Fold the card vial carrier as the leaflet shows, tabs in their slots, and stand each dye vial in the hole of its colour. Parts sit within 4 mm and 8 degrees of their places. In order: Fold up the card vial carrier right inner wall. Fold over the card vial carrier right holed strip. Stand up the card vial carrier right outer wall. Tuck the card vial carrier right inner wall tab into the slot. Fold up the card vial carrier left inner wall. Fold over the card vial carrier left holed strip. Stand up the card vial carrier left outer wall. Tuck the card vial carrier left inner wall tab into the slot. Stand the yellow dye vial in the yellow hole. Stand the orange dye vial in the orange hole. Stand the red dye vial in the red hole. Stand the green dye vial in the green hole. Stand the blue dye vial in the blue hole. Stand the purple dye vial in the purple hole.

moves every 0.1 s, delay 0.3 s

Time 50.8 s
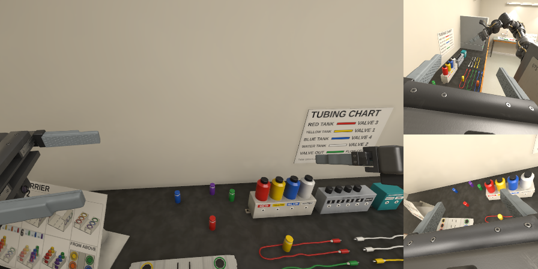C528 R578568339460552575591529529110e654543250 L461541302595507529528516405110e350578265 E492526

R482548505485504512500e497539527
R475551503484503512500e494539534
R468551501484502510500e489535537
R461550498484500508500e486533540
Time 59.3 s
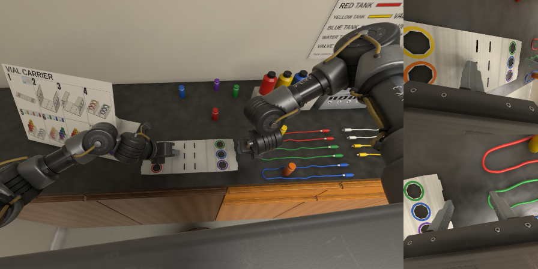C557 R547661333507594534600491503072e586560333 L476662331553578533585450483000e383612282 E493556

R494501502
R494500502
R494496502
R494490502
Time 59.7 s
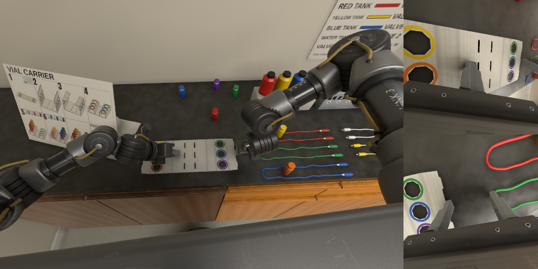C557 R545663333507593535600491503072e585563334 L476663332554577534584449482000e382614281 E493556

R492484502e492483503
R490481502
R488481502
R487482502
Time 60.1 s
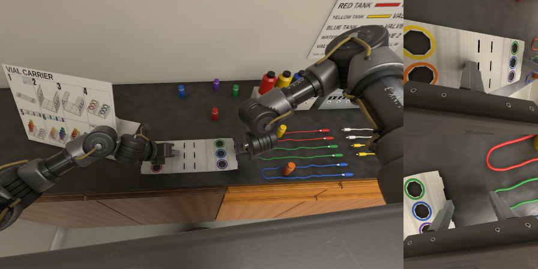C557 R544660333508593535599490503071e582562335 L476663332554577534584449482000e382613281 E493556

R485484502
R484486502
R487492502
R491498502
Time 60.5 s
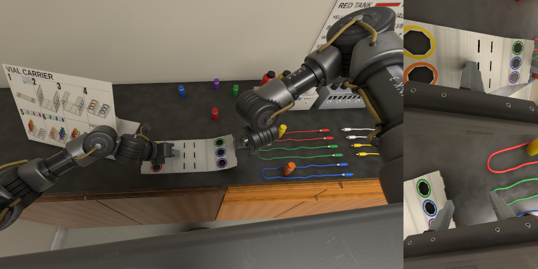C557 R542652333508593535599490503070e579554336 L476662332554577534584449482000e382613281 E493556

hold
hold
R505509503
R513516503
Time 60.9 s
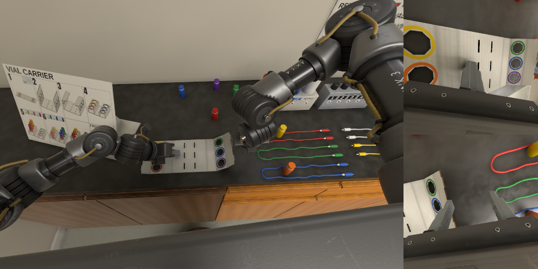C557 R539649333508593535599490503070e576550336 L476662332554577534584449482000e382613281 E493556

R516522503
R512524503
R506522502
R501517502
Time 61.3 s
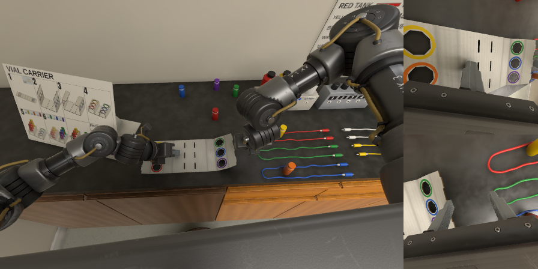C557 R543653333507594535600491503072e580553336 L476662332554577534584449482000e382613281 E493556

R497507502
R495497501
R492490501
R490487501
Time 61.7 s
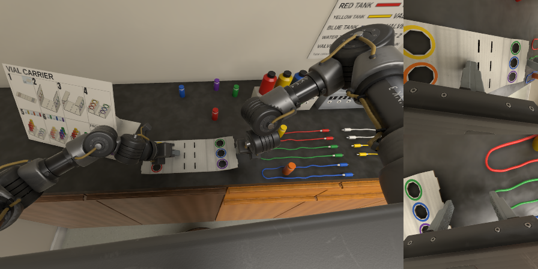C557 R545661333507594535600491503072e584561334 L476662332554577534584449482000e382613281 E493556

R489487501
R487488501
R487492501e485490502
R486496501
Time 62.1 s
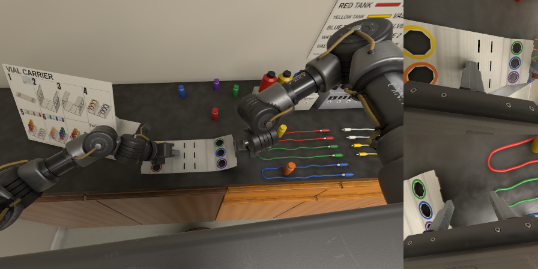C557 R543656333507593535600491503071e581558335 L476662332554577534584449482000e382613281 E493556

R485501501
R483504501
R480507501
R480509501
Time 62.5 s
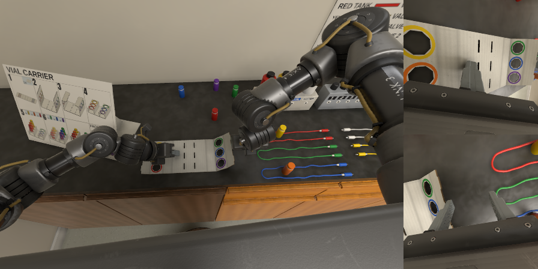C557 R539653333508593535600491503069e576554336 L476663332554577534584449482000e382614281 E493556

R483508501
R486507501
R489508501
R491510501
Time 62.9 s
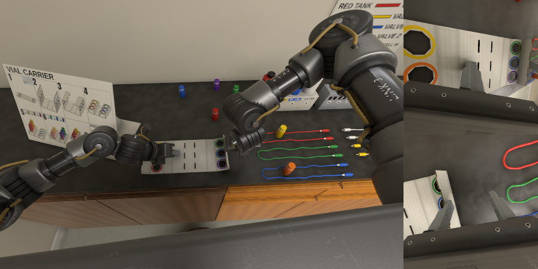C557 R533655333507593535600491503071e571556337 L476663332554577534584449482000e382614281 E493556

hold
R496504502
hold
hold
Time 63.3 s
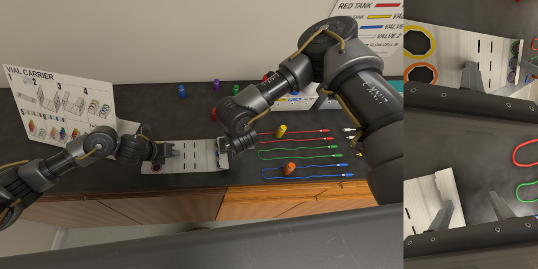C557 R530658332507593535600491503071e566558337 L476663332554577534584449482000e382614281 E493556

R492500501500500504504
R486499500499500508508
R483503496499500510500
R483510492499500509500
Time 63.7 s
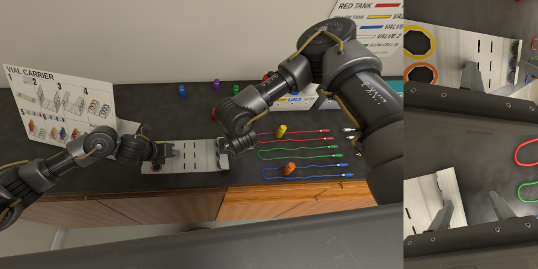C557 R529658332507593535600491504071e566559337 L476663332554577534584449482000e382614281 E493556

R479514489500500508500
R477513489500500506500e486515499
R480509493
R485504498
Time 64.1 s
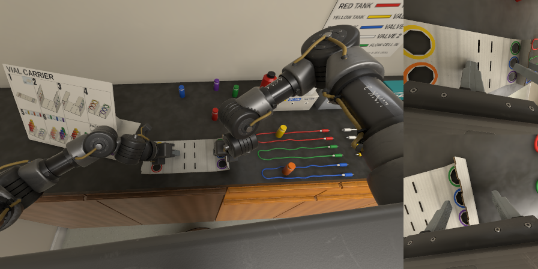C557 R522660330495594534600504503080e569562337 L476663332554577534584449482000e382614281 E493556

R490496501
R493491501500500498500
R492488501
R490488501500500498497
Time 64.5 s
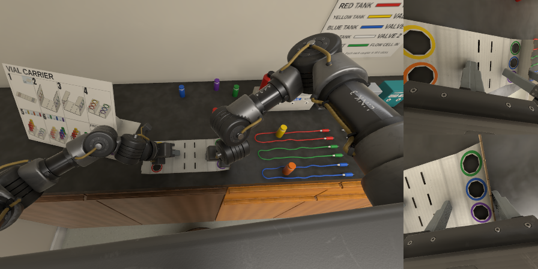C557 R515662327491593534600508503080e564566336 L477662332555577534584448482000e383613281 E493556

R488488501500500498500e477480500
R485489501500500498500e471476498
R482490501499500498500e473479497
R481493501499499498494e478488497
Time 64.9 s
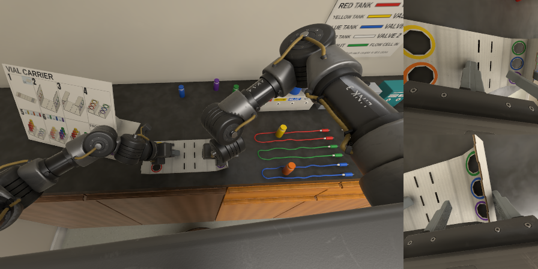C557 R512657327495594535600505503081e557562337 L476662332554577534584449482000e382613281 E493556

R482497502e483495498
R482500502500500501495
R482502502500500502500
R483505501500500503496
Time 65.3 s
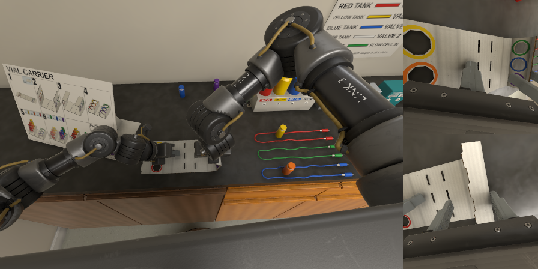C557 R507653326498594534600501504073e546554336 L476662332554577534584449482000e382613281 E493556

R483508501500500504500
R487508501499500505511
R500502502499500507500
R514497504499500509521
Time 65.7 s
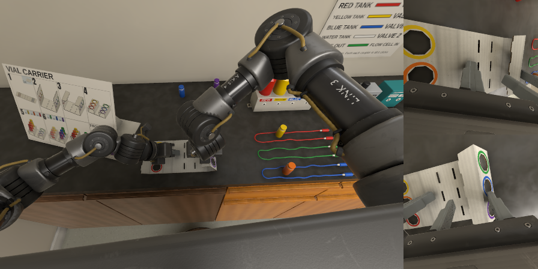C557 R500654326496594535600503503065e541554335 L476662332554577534584449482000e382613281 E493556

R521501510499499512500
R520508516499500513500
R512515516500500510500
R501517512500500506500
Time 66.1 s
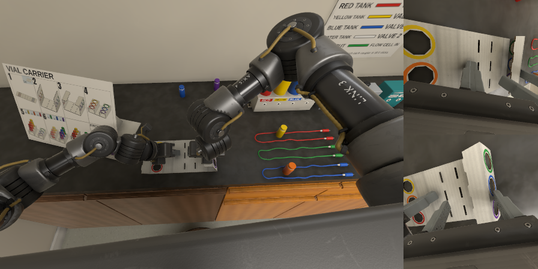C557 R501654327486593534599513504086e549556336 L477662332555576534584448482000e383613281 E493556

R491512506
R488505503
R490498501
R493494501
